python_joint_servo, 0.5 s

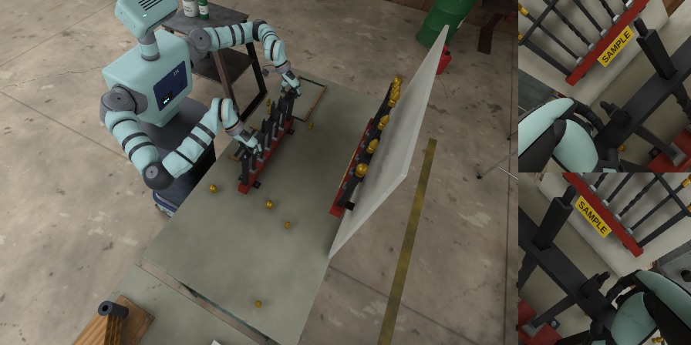R joints 77 44 -49 113 95 -125 115, 506 -86 211, 0 0 -100, 100 0 0, 14, tips 15 21 90, 16 57 92, 5 38 52. L joints 59 74 -35 118 94 -99 84, 505 266 213, 0 -1 -100, -100 0 0, 14, tips 15 -21 91, 15 -57 92, 5 -38 53. Torso joints 265. Base. Camera 802 -618 1015, -23 49 -84, 88 48 4
right.servo_j([1.337, 0.769, -0.847, 1.965, 1.654, -2.178, 2.010])
right.gripper.move(0.014)
right.move_thumb(0.015, 0.021, 0.090)
right.move_index(0.016, 0.057, 0.092)
right.move_middle(0.005, 0.038, 0.052)
left.servo_j([1.038, 1.293, -0.617, 2.055, 1.643, -1.732, 1.467])
left.gripper.move(0.014)
left.move_thumb(0.015, -0.021, 0.091)
left.move_index(0.015, -0.057, 0.092)
left.move_middle(0.005, -0.038, 0.053)
torso.move(0.265)
base.move(0.000, 0.000, 0.000)

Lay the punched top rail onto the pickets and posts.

right.servo_j([1.337, 0.767, -0.849, 1.962, 1.651, -2.177, 2.010])
right.gripper.move(0.019)
right.move_thumb(0.015, 0.017, 0.091)
right.move_index(0.015, 0.060, 0.092)
right.move_middle(0.005, 0.037, 0.053)
left.servo_j([1.039, 1.292, -0.618, 2.054, 1.644, -1.733, 1.468])
left.gripper.move(0.019)
left.move_thumb(0.014, -0.017, 0.091)
left.move_index(0.015, -0.060, 0.092)
left.move_middle(0.005, -0.037, 0.053)
